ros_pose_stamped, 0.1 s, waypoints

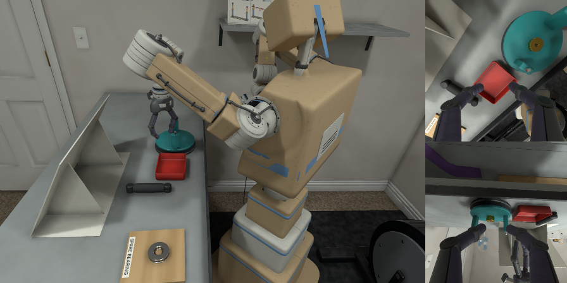R 331 33 122, 55 53 -65, -69 72 0, 35, tips 0 -26 146, 0 26 147. L 398 242 144, 0 1 -100, -7 -100 -1, 45, tips 0 31 146, 0 -30 146. Base. Camera -271 779 653, 53 -66 -54, -76 -65 4
right_pose: {position: {x: 0.3310, y: 0.0332, z: 0.1217}, orientation: {x: -0.338, y: 0.842, z: 0.157, w: 0.390}}
right_gripper: {position: 0.0353}
right_thumb: {thumb_x: 0.0000, thumb_y: -0.0263, thumb_z: 0.1459}
right_index: {index_x: 0.0000, index_y: 0.0256, index_z: 0.1466}
left_pose: {position: {x: 0.3979, y: 0.2419, z: 0.1445}, orientation: {x: -0.999, y: 0.035, z: 0.003, w: 0.006}}
left_gripper: {position: 0.0450}
left_thumb: {thumb_x: 0.0000, thumb_y: 0.0313, thumb_z: 0.1463}
left_index: {index_x: 0.0000, index_y: -0.0304, index_z: 0.1463}
base: {forward: 0.0000, left: 0.0000, turn_left: 0.000}

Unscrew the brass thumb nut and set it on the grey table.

right_pose: {position: {x: 0.3309, y: 0.0332, z: 0.1218}, orientation: {x: -0.338, y: 0.842, z: 0.157, w: 0.391}}
right_gripper: {position: 0.0356}
right_thumb: {thumb_x: 0.0000, thumb_y: -0.0270, thumb_z: 0.1465}
right_index: {index_x: 0.0000, index_y: 0.0259, index_z: 0.1467}
left_pose: {position: {x: 0.4374, y: 0.1717, z: 0.1489}, orientation: {x: -0.973, y: 0.230, z: -0.001, w: 0.003}}
left_gripper: {position: 0.0454}
left_thumb: {thumb_x: 0.0000, thumb_y: 0.0316, thumb_z: 0.1463}
left_index: {index_x: 0.0000, index_y: -0.0308, index_z: 0.1464}
base: {forward: 0.0001, left: -0.0001, turn_left: 0.000}
